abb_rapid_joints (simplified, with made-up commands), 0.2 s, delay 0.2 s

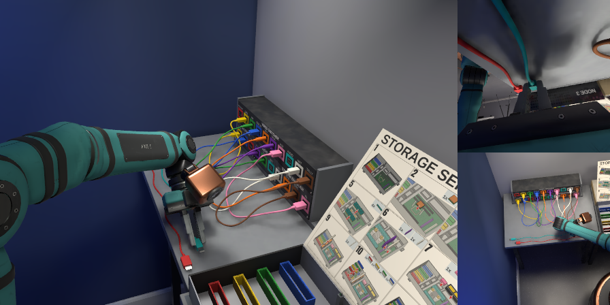R joints 5 6 110 -30 99 140, 557 -154 23, -55 -44 -71, 63 -78 -1, 14. Camera -97 -401 641, 85 23 -48, 27 -96 2
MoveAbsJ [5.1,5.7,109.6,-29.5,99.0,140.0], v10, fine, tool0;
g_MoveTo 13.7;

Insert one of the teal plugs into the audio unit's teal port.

MoveAbsJ [2.6,2.0,106.6,-37.2,97.1,125.5], v200, fine, tool0;
g_MoveTo 0.0;
